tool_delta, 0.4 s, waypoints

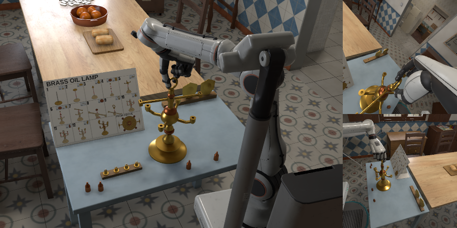R 49 848 1295, -1 100 0, 74 1 68, 7, tips 18 44 176, 32 88 178, 8 57 91, -14 54 84, -30 53 77. Camera 1975, 3 62 79, 100 -5 0

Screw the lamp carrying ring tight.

R501499500500500514493t515507498i498499500m500500500r499500500l501501501
